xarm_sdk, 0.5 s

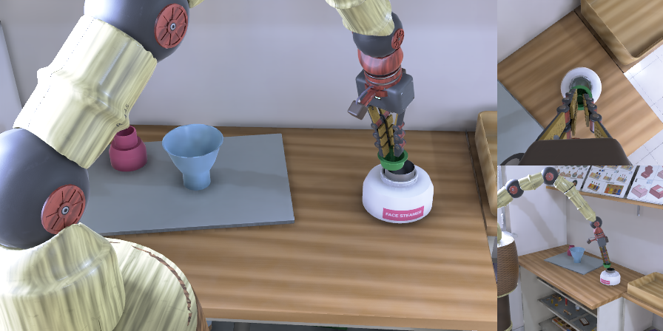R 704 -374 163, 25 -13 -96, -49 -87 -1, 11. Base. Camera -569 -384 1013, 80 18 -58, 19 -98 -5
arm.set_servo_cartesian([704.5, -373.7, 162.8, -179.7, -16.2, -29.5])
arm.set_gripper_position(72)
base.move(0.0, 0.0, 0.0)

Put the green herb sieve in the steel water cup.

arm.set_servo_cartesian([722.4, -390.2, 163.2, -179.6, -16.8, -29.5])
arm.set_gripper_position(0)
base.move(-0.1, 0.0, 0.0)
